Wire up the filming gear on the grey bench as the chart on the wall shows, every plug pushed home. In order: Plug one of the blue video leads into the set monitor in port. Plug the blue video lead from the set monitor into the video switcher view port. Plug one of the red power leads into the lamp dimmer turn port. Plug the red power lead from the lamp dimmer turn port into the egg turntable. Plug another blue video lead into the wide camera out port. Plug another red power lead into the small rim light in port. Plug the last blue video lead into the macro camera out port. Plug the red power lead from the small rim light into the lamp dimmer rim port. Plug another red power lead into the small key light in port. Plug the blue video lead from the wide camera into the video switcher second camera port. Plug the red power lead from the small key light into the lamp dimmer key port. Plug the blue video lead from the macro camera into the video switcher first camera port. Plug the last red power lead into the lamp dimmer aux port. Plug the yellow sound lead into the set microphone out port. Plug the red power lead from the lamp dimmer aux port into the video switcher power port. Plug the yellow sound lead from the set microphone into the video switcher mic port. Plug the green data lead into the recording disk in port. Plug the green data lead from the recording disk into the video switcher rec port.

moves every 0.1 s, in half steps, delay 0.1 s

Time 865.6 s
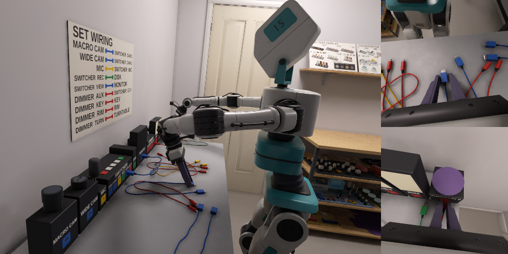C513 R465605627449586506510499599011e573536613 L511613469543590499497500400030e518531407

hold
hold
R500500500
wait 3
R500500500500500500510 L497504500500500500470
hold
hold
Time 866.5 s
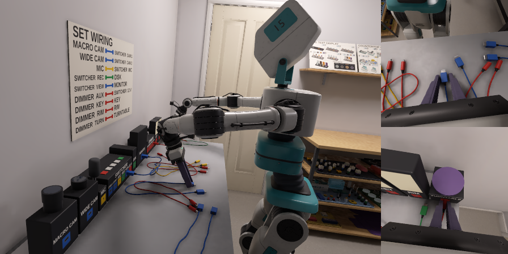C513 R465605627448585506510500599011e573536613 L511613469543590499497500400029e518531407

hold
hold
hold
hold
R504490499 L500494500
R511474498 L500476500
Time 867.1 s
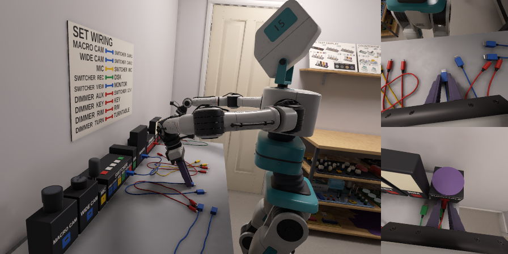C513 R465604627448585506510500599021e573536613 L511613469543590499497500400019e518531407

R522458483499506499500 L496448496500492500500
R531450454499514496500 L491424487500480500500
R530458428499524496500 L482424473500464500500
R528476411499532496500 L473436460500450500500e536476441
R526490402499534496500 L466452453500440497500e544482438
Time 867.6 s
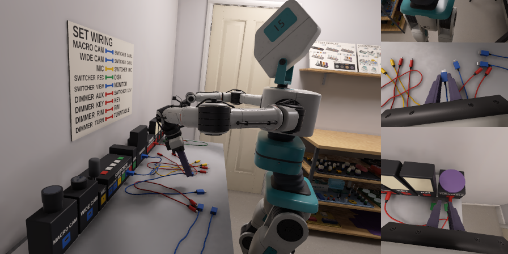C513 R470595621450586509518500598021e579530618 L510600467542591504508500400019e521526400

R525494401498536494500 L462460451500434500500e548486439
R525496401498536494500 L462468451500434500500
R525494401496536496500e456486459 L461470449500434500500e526500469
R525496401496536496500e452486452 L459472448499432499500e550496453
R525496401496536496500e447492443 L459474445500432500500
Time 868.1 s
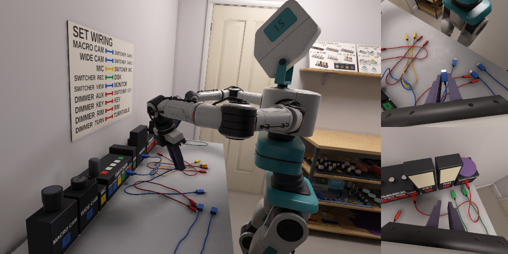C513 R478592591460588524552500586021e570525611 L498588453531591529568500426019e534523384

R525494398497536497500e451492439 L459480445500432500500
R526498400497534497500 L457488445499430501500
R524508407496528496500 L455490443499430501500
R521520415497520497500 L456492441500432500500
R517528434499512499500 L456500441500432500500
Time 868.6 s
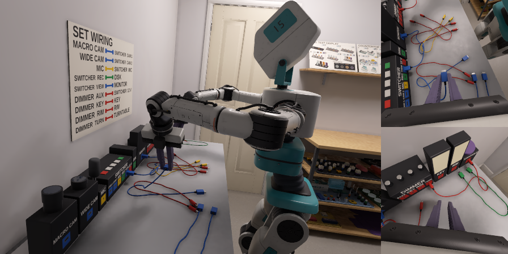C513 R485591564472590533576500565021e557524594 L487582437507591542599500484019e548525373

R511524458 L454506439500430500500
R507518478 L457510439499430501500
L459516438499430501500
L457520436500432500500
L457522436500432500500
